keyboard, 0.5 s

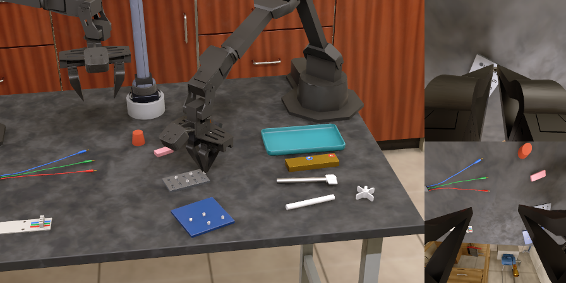R -271 696 1398, -2 100 -1, 98 3 21, 66. L -42 862 1346, 0 100 -1, 74 0 -67, 5. Camera 1690, -1 51 86, 100 3 0

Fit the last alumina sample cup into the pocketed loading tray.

L> a3 f5 s4 x5
